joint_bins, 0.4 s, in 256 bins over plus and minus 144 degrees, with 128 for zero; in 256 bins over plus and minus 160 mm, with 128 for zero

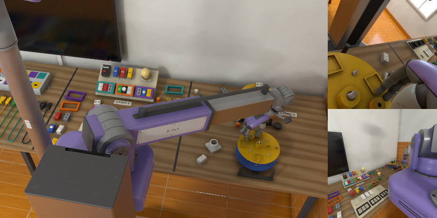R joints 52 78 266 8 -114 -167, 434 -485 102, 0 0 -100, -43 90 0, 30, tips 15 25 122, 23 70 123, 6 70 123, -9 32 78, -19 32 70. Torso joints 702. Base. Camera -623 -305 1312, 68 13 -72, 19 -98 0

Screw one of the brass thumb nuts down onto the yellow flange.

128 128 128 129 128 129 65 128 131 128 128 126 128 128 125 128 128 128 128 128 128 128 128 128 128 128
